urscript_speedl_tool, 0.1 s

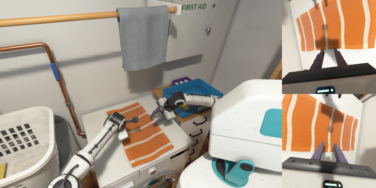R 85 714 670, -44 87 23, -40 -42 82, 42. L -109 715 561, -3 90 44, 43 41 -80, 42. Base. Camera 808, 0 60 80, 100 -1 0

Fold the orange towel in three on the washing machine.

speedl(in_tool([0.029, -0.285, -0.070, 0.63, 0.00, 0.18]), a=5) # right
rq_move(172) # right
speedl(in_tool([-0.018, 0.269, -0.080, -0.63, 0.29, -0.11]), a=5) # left
rq_move(171) # left
set_base([0.000, 0.000, 0.00])
